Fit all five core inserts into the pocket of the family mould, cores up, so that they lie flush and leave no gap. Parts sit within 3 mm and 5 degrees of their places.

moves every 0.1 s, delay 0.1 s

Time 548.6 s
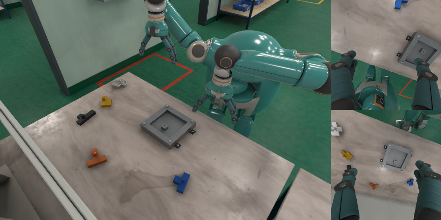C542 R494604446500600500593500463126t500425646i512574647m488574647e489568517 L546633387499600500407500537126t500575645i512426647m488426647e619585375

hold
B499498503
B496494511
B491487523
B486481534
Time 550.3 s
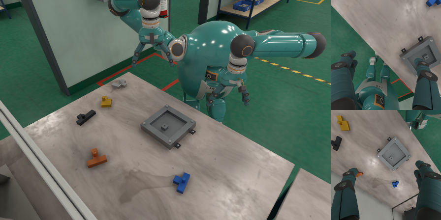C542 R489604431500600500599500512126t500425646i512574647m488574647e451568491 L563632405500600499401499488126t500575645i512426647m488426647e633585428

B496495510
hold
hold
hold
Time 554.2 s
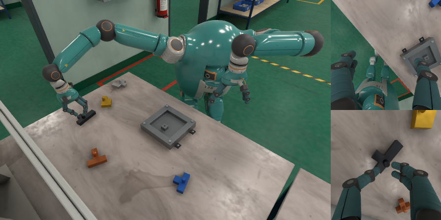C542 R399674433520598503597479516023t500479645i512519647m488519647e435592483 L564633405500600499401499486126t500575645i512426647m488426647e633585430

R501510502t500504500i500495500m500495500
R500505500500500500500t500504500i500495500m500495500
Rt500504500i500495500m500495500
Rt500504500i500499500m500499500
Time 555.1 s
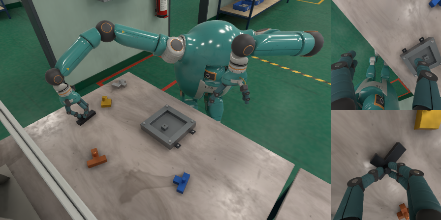C542 R399678434521598503597479515008t500487645i512512646m488512646e435593482 L564633405500600499401500486126t500575645i512426647m488426647e633585430

Rt500517492i500487495m500486494
hold
Rm500486494
R500499500
R500495500
R501491500
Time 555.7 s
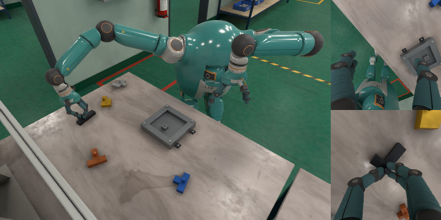C542 R399678434521598503597479515005t500488645i512510646m488511646e435593483 L564633405500600499401500486126t500575645i512426647m488426647e633585430

R508485500500497500500
R517480499500494500500e501493515
R529479497500490500500
R540482496501487500500
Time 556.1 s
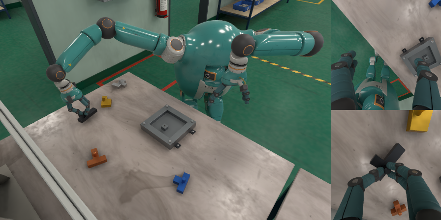C542 R406671433520598505595479523005t500488645i512510646m488511646e436590488 L564632405500600499401500486126t500575645i512426647m488426647e633585430

R550486496502483500500
R555489495501481500500
R557491494501481500500e502496509
R556492495501481500500e500500504
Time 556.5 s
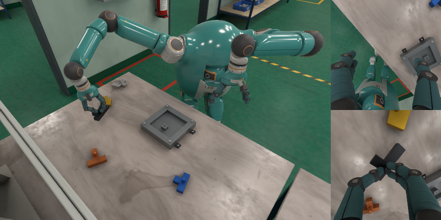C542 R428666432517598512586480547005t500488645i512510646m488511646e438586494 L564633405500600499401500486126t500575645i512426647m488426647e633585430

R557493494501481499500e500501498
R557494495501481499500e499502493
R558495495502480500500
R557495494501480500500
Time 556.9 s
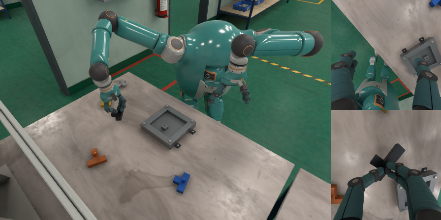C542 R450664430513598516571480567005t500488645i512510646m488511646e438586493 L564633405500600499401500486126t500575645i512426647m488426647e633585430

R557496495501481500500
R558496495501481500500
R558496495501481500500
R558497495501481500500
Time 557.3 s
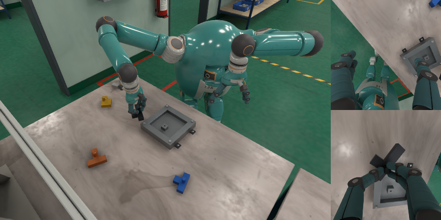C542 R474663428506598520549480585005t500488645i512510646m488511646e437589483 L564633405500600499401500486126t500575645i512426647m488426647e633585430

R558498495501481501500
R558498495501480501500
R557498496501481500500e518523441
R557500496500481500500e526521440
